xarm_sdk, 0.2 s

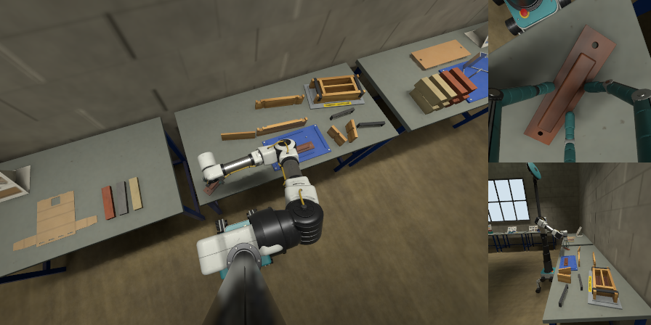R 395 51 15, 0 0 -100, 82 57 0, 49, tips 0 -32 200, 27 16 199, -26 16 199. Base. Camera 30 -21 1155, 35 -10 -93, -28 -96 0
arm.set_servo_cartesian([395.0, 51.4, 15.2, -179.7, 0.0, 125.0])
arm.set_gripper_position(240)
arm.move_thumb(0.0, -31.6, 199.6)
arm.move_index(26.6, 15.7, 199.3)
arm.move_middle(-26.5, 15.8, 199.3)
base.move(0.0, 0.0, 0.0)

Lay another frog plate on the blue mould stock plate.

arm.set_servo_cartesian([395.0, 51.8, 10.8, -179.9, 0.0, 125.0])
arm.set_gripper_position(242)
arm.move_thumb(0.0, -31.6, 199.8)
arm.move_index(26.9, 16.0, 199.3)
arm.move_middle(-26.8, 16.1, 199.3)
